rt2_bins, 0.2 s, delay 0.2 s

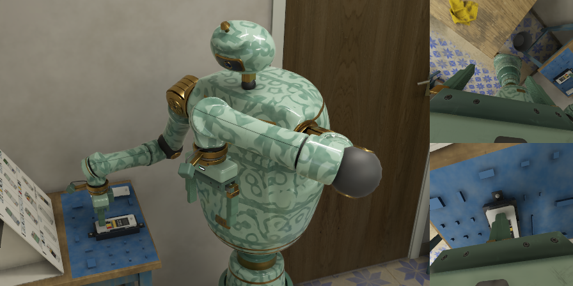R 281 -428 46, 0 -1 -100, -43 -90 1, 0. L 366 186 436, 0 0 -100, 0 -100 0, 110. Base. Camera 1017 880 1074, -62 -64 -45, -72 69 -1

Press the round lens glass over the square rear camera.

0 128 128 130 128 128 128 254 128 128 128 128 128 128 0 128 128 128
